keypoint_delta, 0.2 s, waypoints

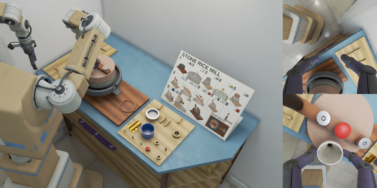R -271 998 1031, 0 100 0, 97 0 -25, 51, tips 0 -34 146, 0 34 146. L -539 975 1027, 0 100 0, -30 0 96, 50, tips 0 34 146, 0 -33 147. Base. Camera 1229, 0 77 64, 100 0 0

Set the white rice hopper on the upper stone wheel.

R499505500515501496487501503t500509498i500487497 L501500500498501504500501495t500500500i500500500 B500500499
